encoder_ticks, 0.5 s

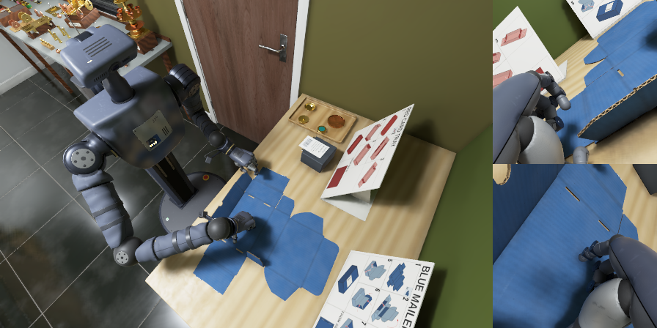R joints 50 25 -59 89 69 -71 -46, 524 -39 20, 15 -10 -98, -4 99 -11, 72, tips 15 -13 123, 15 106 123, 6 44 74, -10 40 66, -21 39 60. L joints -26 14 -17 138 -26 -51 33, 405 178 40, 46 2 -89, -88 -5 -46, 30, tips 16 -16 107, 16 -78 107, 6 -44 75, -10 -40 66, -22 -39 60. Torso joints 660. Base. Camera 778 -205 969, -39 37 -84, 79 60 -9
2611,2337,1378,3063,2833,1243,1520,72,15,-13,123,15,106,123,6,44,74,-10,40,66,-21,39,60,1756,2210,1853,3614,1757,1466,2418,30,16,-16,107,16,-78,107,6,-44,75,-10,-40,66,-22,-39,60,660,0,0,2048

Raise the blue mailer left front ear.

2616,2326,1357,3041,2806,1230,1529,58,16,-13,123,18,91,127,6,44,74,-10,41,66,-20,39,59,1904,2181,1758,3578,1695,1326,2453,29,16,-16,106,16,-78,107,6,-44,74,-10,-40,66,-21,-39,60,660,0,0,2048
